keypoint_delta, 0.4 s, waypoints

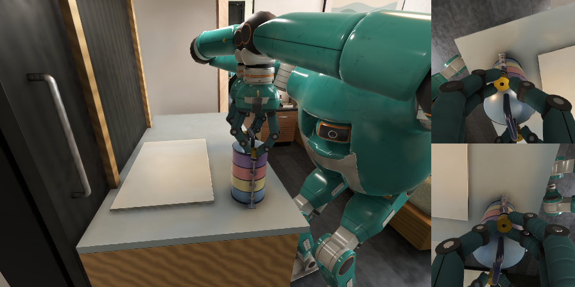R 79 212 551, -1 100 0, 96 1 28, 10, tips 0 -15 145, 12 14 146, -12 10 145. L 85 210 440, 0 100 -1, -97 0 23, 11, tips 0 15 145, 12 -11 145, -12 -14 146. Base. Camera 1077, -1 41 91, 100 2 0

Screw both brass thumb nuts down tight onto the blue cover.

R499500503512500512492500484t500515494i500488495m500493498 L501500501516500507484500493t500486494i500505498m500510496 B500500500
